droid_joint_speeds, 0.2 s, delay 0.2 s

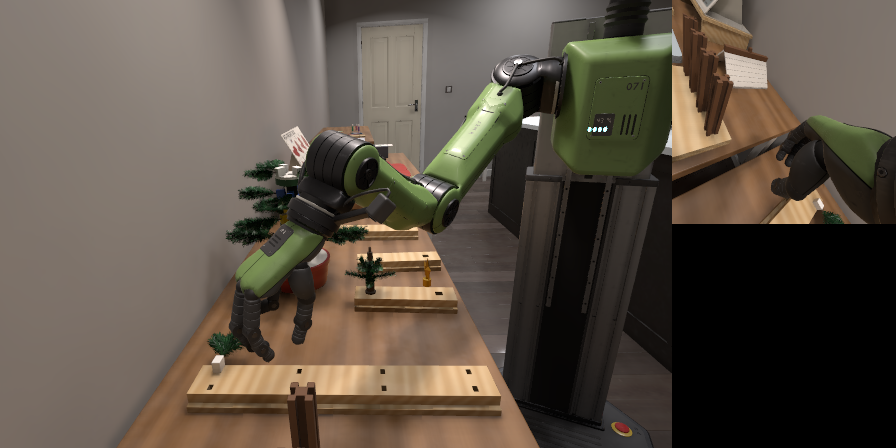R joints 48 20 70 -86 23, 680 -372 899, 0 1 -100, 83 -56 -1, 26, tips 15 27 125, 24 67 125, 6 67 126, -10 41 66. Torso joints 626. Base. Camera 978 -134 1170, -84 -44 -32, -45 89 -5

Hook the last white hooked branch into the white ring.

[-0.28, 0.30, -0.11, 0.29, 0.65, 0.74, 0.000, 0.000, 0.000, 0.000, 0.000, 0.000, 0.000, 0.000, 0.000, 0.000, 0.000, 0.000, 0.000, 0.000, 0.000, 0.00]
